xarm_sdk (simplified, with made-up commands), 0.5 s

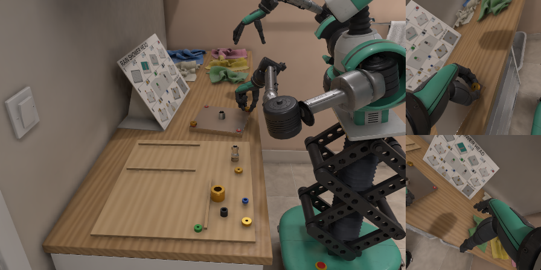R 400 -327 239, 0 0 -100, 100 0 0, 96, tips 15 -12 123, 21 106 124, 4 106 125, -13 107 122, -28 104 102. L 403 -89 35, 0 1 -100, -75 67 1, 15, tips 17 -34 123, 24 -66 125, 5 -63 124, -9 -40 63, -21 -39 57. Base. Camera 446 1185 625, 10 -87 -49, -100 -10 -3
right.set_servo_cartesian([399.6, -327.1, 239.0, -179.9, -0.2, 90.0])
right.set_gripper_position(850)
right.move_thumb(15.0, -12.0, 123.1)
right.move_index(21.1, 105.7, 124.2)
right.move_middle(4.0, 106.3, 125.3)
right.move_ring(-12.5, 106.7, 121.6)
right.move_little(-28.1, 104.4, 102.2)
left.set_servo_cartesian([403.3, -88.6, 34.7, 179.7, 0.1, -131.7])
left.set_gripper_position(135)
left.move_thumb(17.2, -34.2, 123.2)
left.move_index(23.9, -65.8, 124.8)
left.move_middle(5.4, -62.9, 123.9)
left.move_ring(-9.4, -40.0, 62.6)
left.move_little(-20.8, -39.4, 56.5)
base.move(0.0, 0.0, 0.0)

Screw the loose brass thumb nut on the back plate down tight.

right.set_servo_cartesian([399.6, -327.7, 238.7, -179.8, -0.2, 90.0])
left.set_servo_cartesian([405.4, -88.3, 35.6, 180.1, -0.1, -189.4])
left.set_gripper_position(9)
left.move_thumb(16.2, -38.3, 122.4)
left.move_index(23.8, -63.2, 124.0)
left.move_middle(5.2, -61.4, 123.5)
left.move_ring(-9.5, -40.0, 61.2)
left.move_little(-21.0, -39.7, 55.5)
base.move(0.0, -0.1, 0.0)
